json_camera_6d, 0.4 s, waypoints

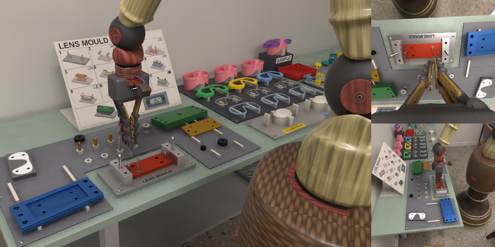R -145 39 939, -4 89 46, -80 24 -55, 4. Base. Camera 573, 4 -89 -46
{"arm": {"position": [-0.145, 0.039, 0.939], "rotation": [0.601, 0.391, -0.697, -0.798, 0.245, -0.551], "gripper": 0.004}, "base": [0.000, 0.000, 0.000]}

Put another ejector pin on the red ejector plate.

{"arm": {"position": [-0.145, 0.063, 0.951], "rotation": [0.601, 0.387, -0.699, -0.798, 0.245, -0.550], "gripper": 0.000}, "base": [0.000, 0.000, 0.000]}
